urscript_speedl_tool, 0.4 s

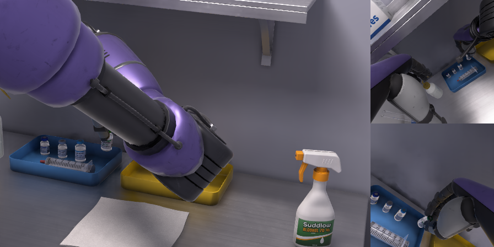R -178 612 1518, 5 99 15, 30 -16 94, 11, tips 27 64 217, 41 102 219, 11 100 220, -17 73 103, -38 71 94. L -479 424 1375, 0 100 0, -30 0 -95, 168, tips 26 18 216, 37 -182 218, 7 -183 219, -22 -184 213, -49 -181 180. Camera 1640, 2 36 93, 100 -5 0

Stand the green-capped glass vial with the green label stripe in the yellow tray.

speedl(in_tool([-0.147, -0.001, -0.007, 0.01, 0.00, 0.01]), a=5) # right
rq_move(244) # right
set_thumb([0.000, 0.000, 0.000]) # right
set_index([0.000, 0.000, 0.000]) # right
set_middle([0.000, 0.000, 0.000]) # right
set_ring([0.000, 0.000, 0.000]) # right
set_little([0.000, 0.000, 0.000]) # right
speedl(in_tool([0.000, 0.000, 0.000, 0.00, 0.00, 0.00]), a=5) # left
rq_move(0) # left
set_thumb([0.000, 0.000, 0.000]) # left
set_index([0.000, 0.000, 0.000]) # left
set_middle([0.000, 0.000, 0.000]) # left
set_ring([0.000, 0.000, 0.000]) # left
set_little([0.000, 0.000, 0.000]) # left
